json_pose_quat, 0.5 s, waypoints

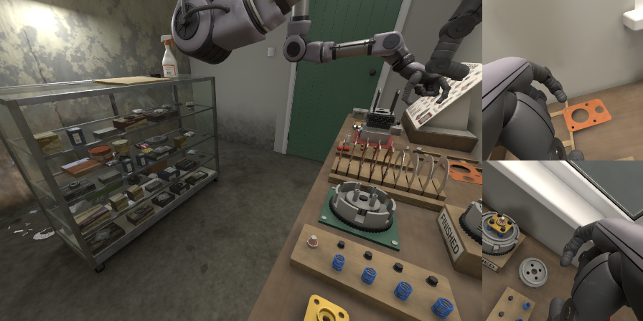R 431 -315 1119, 0 0 -100, 100 0 0, 23, tips 15 20 109, 23 72 110, 5 43 74, -11 40 66, -27 38 59. L 488 261 1011, 19 -32 -93, -97 -19 -13, 40, tips 15 -9 119, 24 -84 120, 5 -43 74, -11 -40 66, -27 -38 59. Base. Camera 327 -643 1143, -46 76 -46, 85 52 1
{"right": {"position": [0.431, -0.315, 1.119], "rotation": [0.000, 0.706, 0.708, -0.001], "gripper": 0.023, "thumb": [0.015, 0.020, 0.109], "index": [0.023, 0.072, 0.110], "middle": [0.005, 0.043, 0.074], "ring": [-0.011, 0.040, 0.066], "little": [-0.027, 0.038, 0.059]}, "left": {"position": [0.488, 0.261, 1.011], "rotation": [0.064, 0.750, -0.634, 0.178], "gripper": 0.040, "thumb": [0.015, -0.009, 0.119], "index": [0.024, -0.084, 0.120], "middle": [0.005, -0.043, 0.074], "ring": [-0.011, -0.040, 0.066], "little": [-0.027, -0.038, 0.059]}, "base": [0.000, 0.000, 0.000]}

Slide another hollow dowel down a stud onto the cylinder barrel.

{"right": {"thumb": [0.015, 0.019, 0.109], "middle": [0.005, 0.043, 0.073], "ring": [-0.011, 0.041, 0.066]}, "left": {"position": [0.449, 0.243, 0.894], "rotation": [0.115, 0.841, -0.500, 0.174], "gripper": 0.016, "thumb": [0.015, -0.024, 0.108], "index": [0.022, -0.069, 0.109]}}
